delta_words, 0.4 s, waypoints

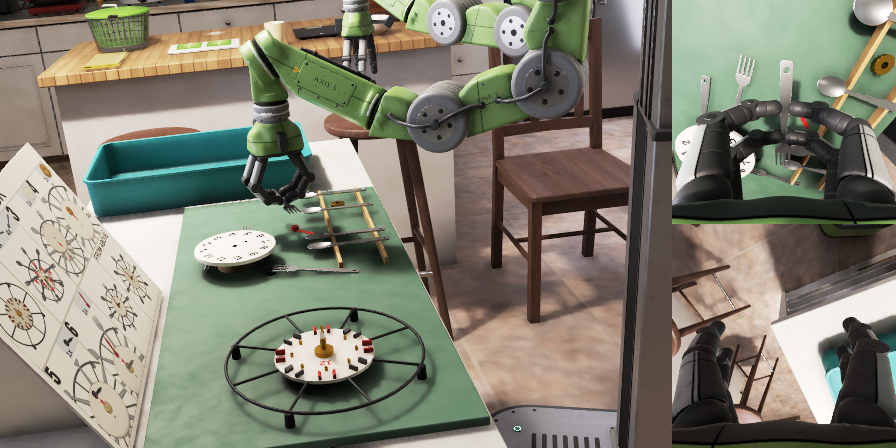R 29 378 1897, 0 100 0, -23 0 -97, 126, tips 18 -74 147, 18 74 147, -18 74 147, -18 -74 147. L -136 474 1320, -1 100 1, 92 1 39, 5, tips 18 11 131, 18 -10 130, -18 -8 131, -18 9 131. Base. Camera 1362, -3 37 93, 100 8 0

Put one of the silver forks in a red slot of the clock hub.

R right 0 tipaway 0i500500500m500500500r500500500 L right 52 up 1 near 140 ccw 22 close 5t500492495i500514492m500512492r500487492 B500500500
